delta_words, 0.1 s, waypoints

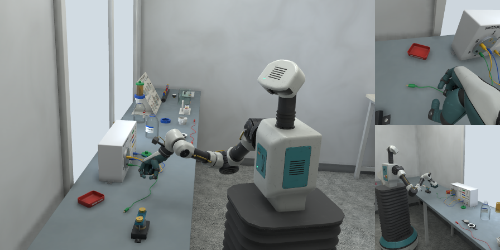R -135 771 1510, -13 89 -44, -76 20 61, 13, tips 17 27 106, 18 67 108, 6 43 74, -10 40 66, -21 39 59. Base. Camera 896, 2 32 95, 100 -5 0

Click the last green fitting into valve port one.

R left 50 down 47 near 5 tipaway 11 ccw 9 tipleft 4 open 1t500499500i500501500m500500500r500500499l500500500 B500500500
